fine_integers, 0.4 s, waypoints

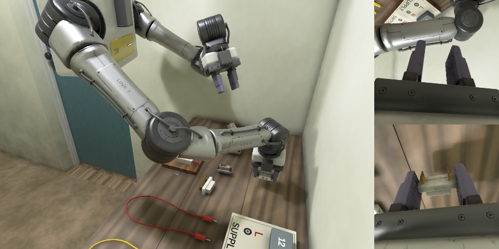R 602 -177 54, 6 15 -99, 97 -24 3, 51. L 455 -154 345, 33 -41 -85, 90 41 15, 33. Base. Camera 422 -806 570, -12 87 -48, 99 13 -1
60245,-17678,5414,-24065,-18821,-2198,5107,45471,-15387,34476,14567,21603,-2214,3300,0,0,0

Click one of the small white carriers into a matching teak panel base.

58128,-18203,11227,-19284,-23575,-3661,4110,44318,-16220,35553,18684,17270,274,3300,2,7,-1
